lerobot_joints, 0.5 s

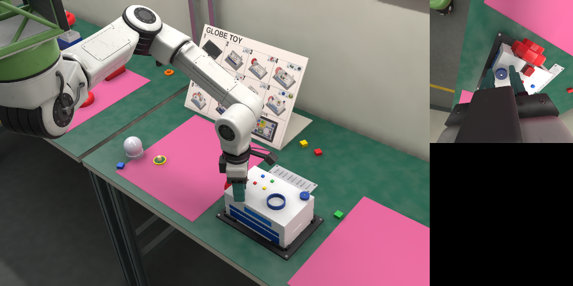R joints -33 88 121 102 -80 -60 152, 719 -102 110, 1 0 -100, 70 71 0, 34. Torso joints 535. Base. Camera 142 -854 1068, 43 64 -64, 78 -62 -8
{"j1.pos": -33.1, "j2.pos": 88.4, "j3.pos": 121.1, "j4.pos": 102.4, "j5.pos": -80.4, "j6.pos": -59.9, "j7.pos": 152.2, "grip.pos": 36, "t1.pos": 534.7, "forward.pos": 0.0, "left.pos": 0.0, "turn_left.pos": 0.0}

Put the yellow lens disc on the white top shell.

{"j1.pos": -38.1, "j2.pos": 79.3, "j3.pos": 112.5, "j4.pos": 102.6, "j5.pos": -73.5, "j6.pos": -70.8, "j7.pos": 155.1, "grip.pos": 36, "t1.pos": 535.6, "forward.pos": -0.1, "left.pos": -0.1, "turn_left.pos": 0.0}
